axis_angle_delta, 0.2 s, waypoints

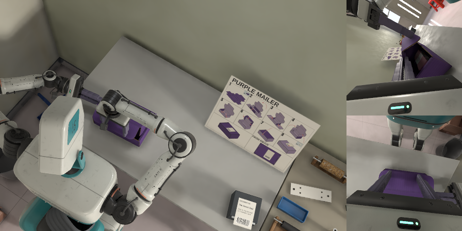R 328 -7 149, 0 0 -100, -2 100 0, 90. L 408 97 134, 14 -99 -9, -56 0 -83, 6. Base. Camera -180 -405 1686, 40 13 -91, 49 -87 9

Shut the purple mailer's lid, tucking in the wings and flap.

right position: 1.7 -0.1 -1.9; rotation: -0.39 -0.52 -0.76 0.8; gripper: 9.0
left position: -0.4 -0.1 -0.2; rotation: -0.40 -0.58 -0.71 1.4; gripper: 0.0
base: 0.0 0.0 0.0
